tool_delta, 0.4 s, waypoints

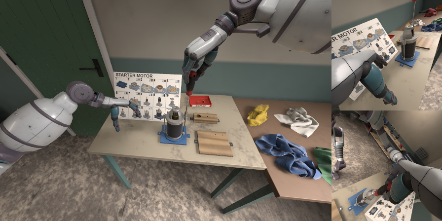R 101 230 426, -13 99 11, -92 -7 -39, 12, tips 17 36 153, 24 81 155, 9 56 78. L -197 484 432, 23 95 -21, -65 0 -76, 111, tips 21 8 153, 34 -123 155, 9 -124 154. Base. Camera 609, 0 69 73, 100 0 0

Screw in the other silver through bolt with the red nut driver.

R499502502505500499488t506533488i505468488m500500500 L500500500500500500501t500499500i500500500m500500500 B500500500
